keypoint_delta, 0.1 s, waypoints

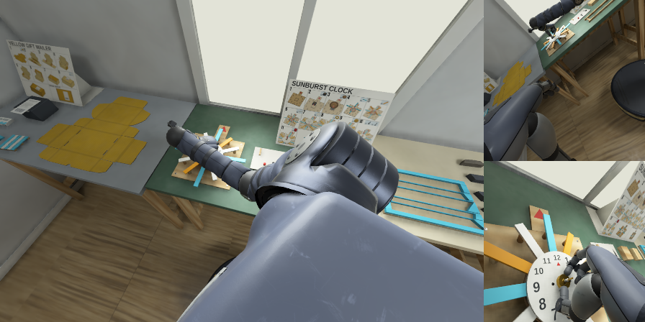R -148 654 500, 0 100 1, 78 0 62, 10, tips 14 30 107, 18 64 109, 6 45 62, -10 43 56, -22 42 51. L -424 467 -256, 0 100 0, -27 0 -96, 96, tips 15 29 113, 21 -122 113, 4 -123 115, -12 -123 111, -29 -118 91. Base. Head -54 55. Camera 699, 0 82 57, 100 0 0

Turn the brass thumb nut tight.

R500502500506500487495500514t500494501i500505500m500500500r500498501l501499501 L501501499t500500500i500499499m500500500r500500500l500498499 B500500500 E505499
